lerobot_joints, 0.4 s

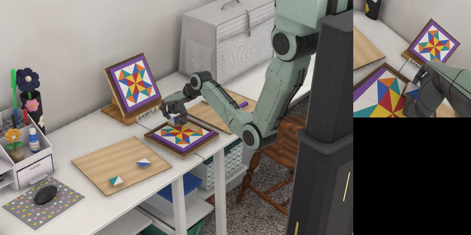R joints 4 10 96 8 -70 -13, 645 6 46, 0 0 -100, 99 16 0, 20, tips 22 29 129, 23 82 131, 8 54 76, -13 52 68. Torso joints 624. Base. Camera -896 1241 1283, 66 -54 -53, -63 -78 1
{"j1.pos": 4.1, "j2.pos": 10.1, "j3.pos": 96.3, "j4.pos": 8.4, "j5.pos": -70.2, "j6.pos": -13.4, "grip.pos": 17, "thumb_x.pos": 22.5, "thumb_y.pos": 29.0, "thumb_z.pos": 129.0, "index_x.pos": 22.7, "index_y.pos": 82.3, "index_z.pos": 130.5, "middle_x.pos": 8.2, "middle_y.pos": 53.7, "middle_z.pos": 76.0, "ring_x.pos": -13.3, "ring_y.pos": 51.9, "ring_z.pos": 67.7, "t1.pos": 623.8, "forward.pos": 0.0, "left.pos": 0.0, "turn_left.pos": 0.0}

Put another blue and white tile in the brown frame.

{"j1.pos": 4.1, "j2.pos": 10.1, "j3.pos": 95.4, "j4.pos": 8.4, "j5.pos": -69.2, "j6.pos": -13.6, "grip.pos": 4, "thumb_x.pos": 23.0, "thumb_y.pos": 32.2, "thumb_z.pos": 127.4, "index_x.pos": 23.8, "index_y.pos": 78.1, "index_z.pos": 129.1, "middle_x.pos": 8.2, "middle_y.pos": 53.5, "middle_z.pos": 75.6, "ring_x.pos": -13.3, "ring_y.pos": 52.0, "ring_z.pos": 67.7, "t1.pos": 623.8, "forward.pos": -0.2, "left.pos": 0.0, "turn_left.pos": 0.0}
